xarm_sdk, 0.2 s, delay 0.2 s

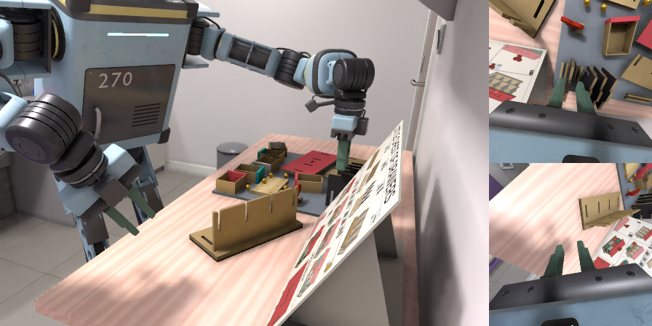R 529 -251 125, 5 57 -82, 8 81 58, 26. L 616 243 131, 0 0 -100, -32 95 0, 22. Base. Camera 1037 -539 426, -65 68 -33, 72 70 3
right.set_servo_cartesian([528.9, -250.9, 125.3, 144.9, -0.2, 174.5])
right.set_gripper_position(204)
left.set_servo_cartesian([616.4, 242.6, 131.4, 179.9, 0.1, -161.3])
left.set_gripper_position(171)
base.move(0.0, 0.0, 0.0)

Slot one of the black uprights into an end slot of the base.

right.set_servo_cartesian([528.9, -251.0, 125.5, 145.0, -0.2, 174.5])
left.set_servo_cartesian([617.6, 242.3, 121.3, 179.8, 0.2, -161.2])
base.move(-0.1, -0.1, 0.0)
